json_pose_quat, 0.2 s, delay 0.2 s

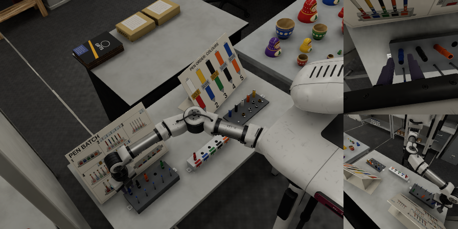R 678 480 100, 0 -1 -100, 8 -100 1, 30. Base. Camera -41 640 1362, 54 -35 -77, -66 -74 -13
{"arm": {"position": [0.678, 0.480, 0.100], "rotation": [0.003, 0.999, 0.041, 0.000], "gripper": 0.030}, "base": [0.000, 0.000, 0.000]}

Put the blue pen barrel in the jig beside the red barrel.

{"arm": {"position": [0.679, 0.479, 0.069], "rotation": [0.002, 0.999, 0.042, 0.002]}}
